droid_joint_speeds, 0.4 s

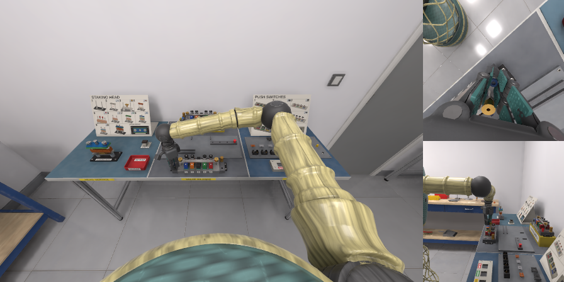R joints 91 18 78 102 -92 -78 -29, 667 111 55, 1 0 -100, 92 39 1, 13. Torso joints 693. Head -10 42. Camera 133 -15 690, 73 -13 -67, -17 -99 0

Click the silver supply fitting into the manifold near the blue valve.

[-0.01, 0.00, -0.03, -0.01, -0.02, 0.03, 0.00, 0.94, 0.000, 0.00, 0.00]
